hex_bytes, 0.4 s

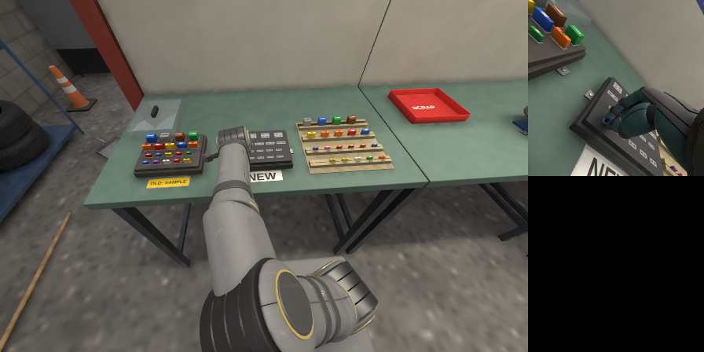R -74 457 444, 1 99 12, -1 -12 99, 0, tips 12 36 103, 20 46 105, 5 48 105. Base. Camera 505, 0 78 62, 100 0 0

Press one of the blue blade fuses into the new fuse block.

806818763800800800FFF7A162893E84192A89C80F91F8A5800800800
